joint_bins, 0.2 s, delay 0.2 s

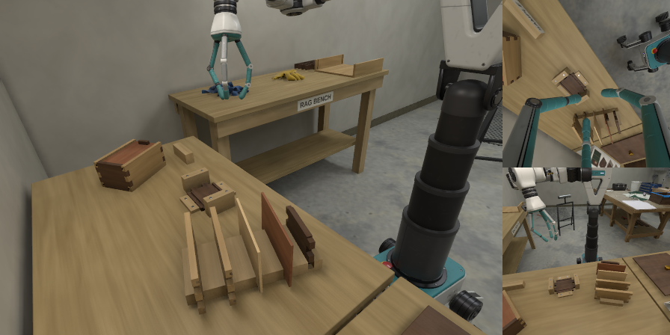R joints 66 71 -61 115 89 -82 -79, 546 -329 1065, 17 24 -96, -52 84 12, 50, tips 0 -18 200, 33 19 200, -33 19 200. Torso joints 455. Base. Camera 834 399 1266, -37 -79 -49, -89 46 -6

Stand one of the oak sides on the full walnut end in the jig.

125 110 127 112 125 138 104 72 128 128 128 128 128 128 128 128 128 128 128 128 128
